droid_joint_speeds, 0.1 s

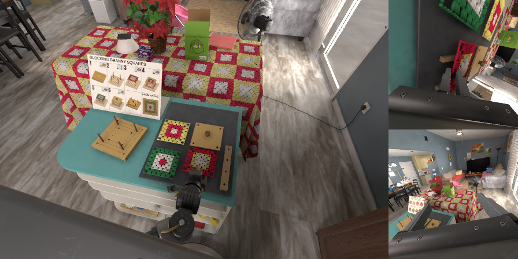R joints -1 63 50 131 -57 6 -88, 465 -424 1402, 86 50 -7, 51 -86 6, 110. L joints -3 4 -50 93 52 -38 -88, 461 99 833, 78 5 -63, 63 3 78, 13. Torso joints 895. Base. Camera 122 20 1585, 59 17 -79, 27 -96 0

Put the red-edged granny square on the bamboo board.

[0.00, 0.00, -0.01, 0.00, 0.00, 0.00, 0.00, 0.00, 0.00, 0.01, 0.00, -0.01, -0.02, 0.03, 0.03, 1.00, 0.000, 0.000, 0.000, 0.00]
